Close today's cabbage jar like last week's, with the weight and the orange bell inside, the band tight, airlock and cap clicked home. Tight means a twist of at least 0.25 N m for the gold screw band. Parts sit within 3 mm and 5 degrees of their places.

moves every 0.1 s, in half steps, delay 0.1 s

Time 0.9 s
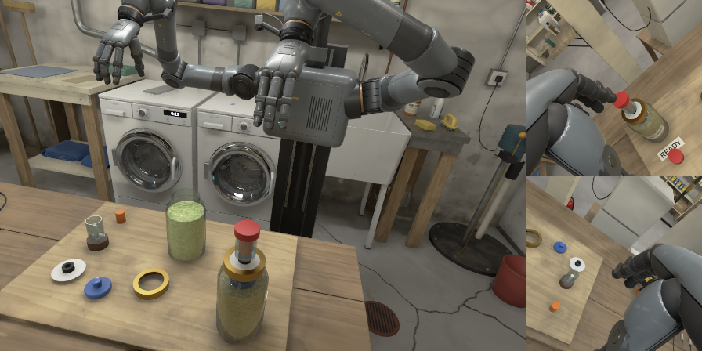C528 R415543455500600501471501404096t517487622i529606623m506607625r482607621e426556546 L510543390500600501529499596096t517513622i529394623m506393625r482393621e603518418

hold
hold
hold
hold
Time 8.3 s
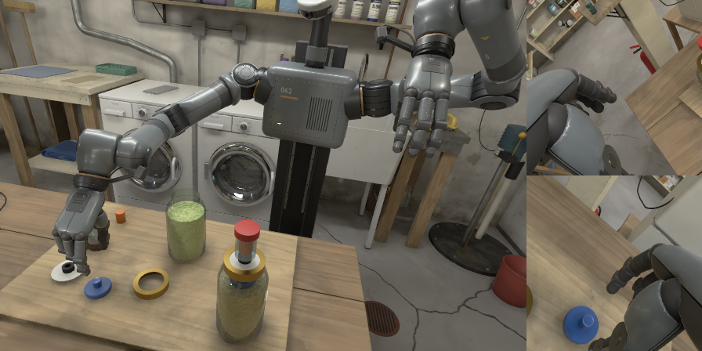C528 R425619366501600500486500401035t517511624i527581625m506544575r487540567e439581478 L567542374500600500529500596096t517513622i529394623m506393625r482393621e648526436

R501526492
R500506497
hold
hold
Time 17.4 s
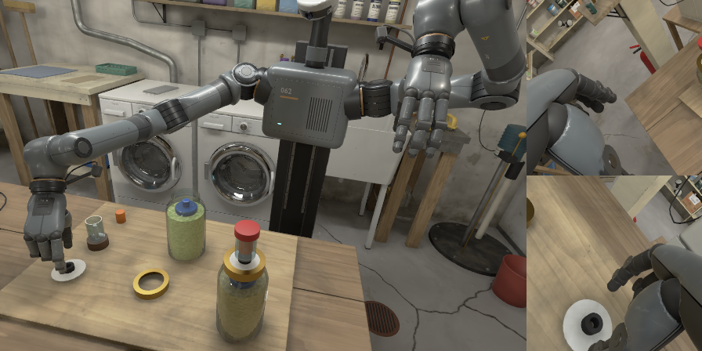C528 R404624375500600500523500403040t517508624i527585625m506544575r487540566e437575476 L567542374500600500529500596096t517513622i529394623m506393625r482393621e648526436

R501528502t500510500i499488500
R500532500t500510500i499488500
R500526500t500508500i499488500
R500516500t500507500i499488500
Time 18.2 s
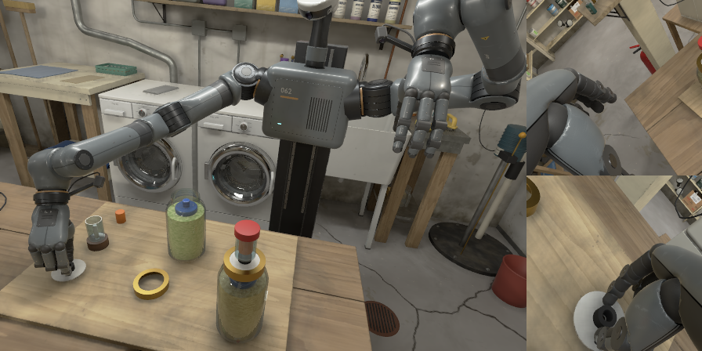C528 R404631375500600500523500403012t517525624i525564625m506544575r487540566e439577475 L567542374500600500529500596096t517513622i529394623m506393625r482393621e648526436

Rt501509497i499487496m500500497r500500497
R501496502t502513497i499487496
R505476503500498500500t502514496i499488496m500500497r500500497
R511454504500494500500m500500497r500500497
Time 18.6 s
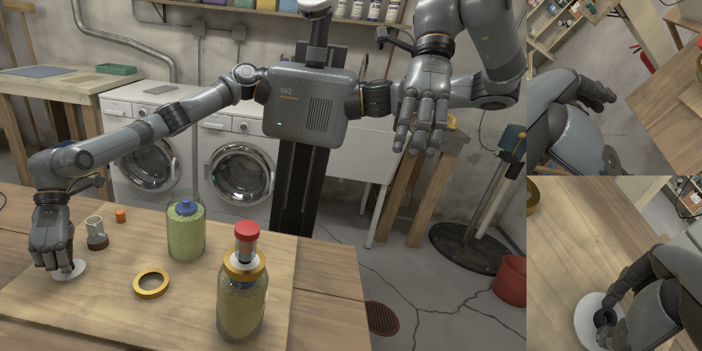C528 R404631375500600500523500403009t516526623i525560625m506544572r487540564e438577476 L567542374500600500529500596096t517513622i529394623m506393625r482393621e648526436

R525432508500490500500t503513497i499487496m500500497
R538416515500490500500m500500497r500500497
R548412520500490500500e469484541
R555414522500488500500i499487495m500500497r500501497e474482537
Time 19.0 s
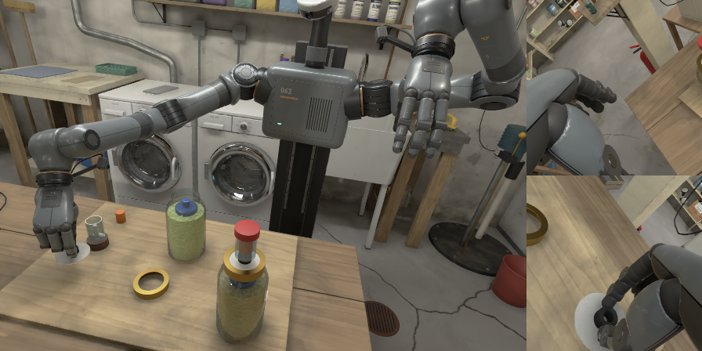C528 R411615378500600499530500404009t515527623i525560625m506544568r487540560e433575484 L567542374500600500529500596096t517513622i529394623m506393625r482393621e648526436

R562420524502488499500
R566424523500488497500
R568430526500490497500t504512497m500501498r500501499
R574434530502490499500
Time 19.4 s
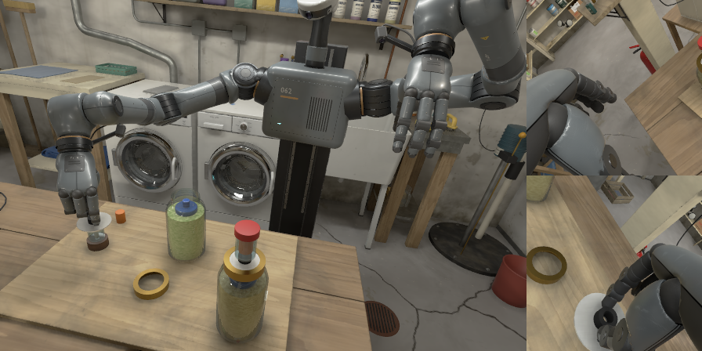C528 R424598383500600499538499407009t515526623i525559625m506544566r487541558e429573490 L567542374500600500529500596096t517513622i529394623m506393625r482393621e648526436

R579442530502488499500
R585452531502488499500m500500499r500501499
R590464534500488497500
R592478536502488499500
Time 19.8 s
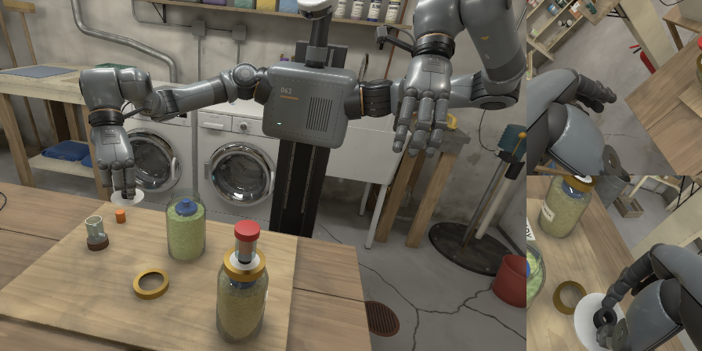C528 R442586390499600500545500411010t516526623i525559625m506545564r486542557e427572494 L567542374500600500529500596096t517513622i529394623m506393625r482393621e648526436

R592494536502488499500
R586504532500490497500
R568510526500492497500
R547510516500492500500
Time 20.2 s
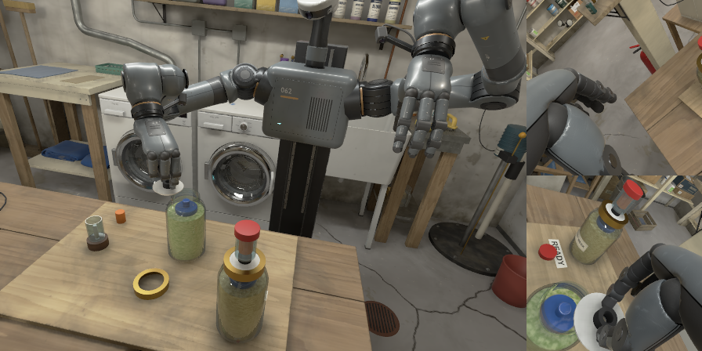C528 R461585398500600500552500415009t516526623i525559625m506545564r486543557e427574496 L567542374500600500529500596096t517513622i529394623m506393625r482393621e648526436

R522508508
R507502502
hold
R500500500
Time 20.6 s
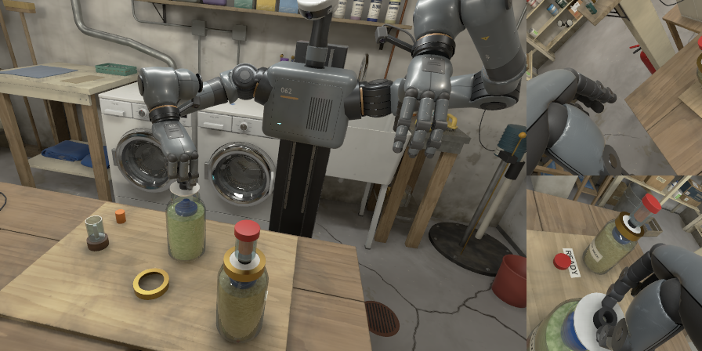C528 R466587399500600500555500416009t516526623i525559625m506545564r486543557e428575496 L567542374500600500529500596096t517513622i529394623m506393625r482393621e648526436

hold
R500508500499500496500
R498516501496500493500
R498518501496500495500
R500516500
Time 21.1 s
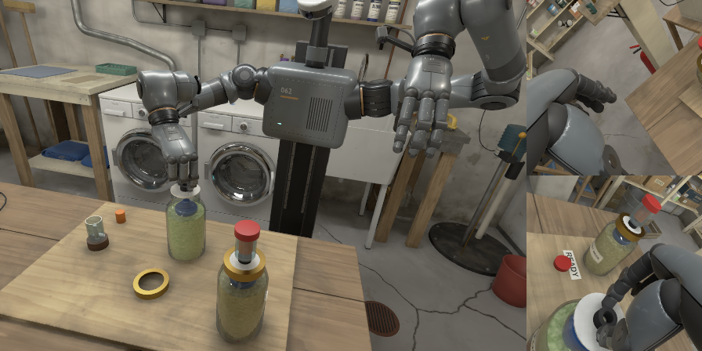C528 R466589399503600498555497416009t516526623i525559625m506545564r486543557e428577499 L567542374500600500529500596096t517513622i529394623m506393625r482393621e648526436

R500512500
R500508500
hold
hold
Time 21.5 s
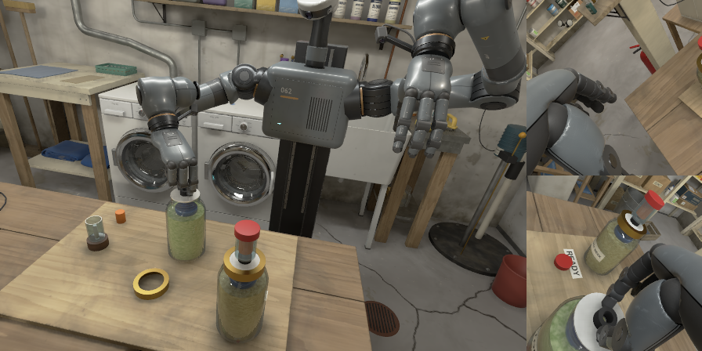C528 R466591399503600498555497416009t516526623i525559625m506545564r486543557e428578499 L567542374500600500529500596096t517513622i529394623m506393625r482393621e648526436

hold
Rt502506499i499493498
Rt500501500i500499500
Rt500499500i500501500
Rt500499500i500502500
